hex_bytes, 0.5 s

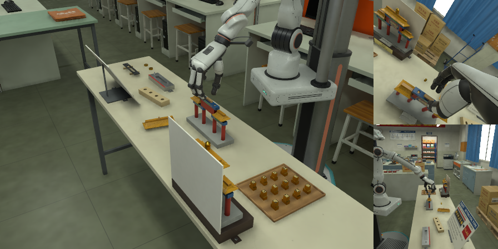R 70 598 1229, 1 100 0, -87 1 -50, 34, tips 22 39 177, 34 94 178, 9 94 178, -14 58 92, -30 56 84. Base. Camera 781, -1 52 86, 100 2 0

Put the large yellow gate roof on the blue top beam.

6A39597A37D97FF4D8C118008008008008008008008008008017F280B800800800800800800
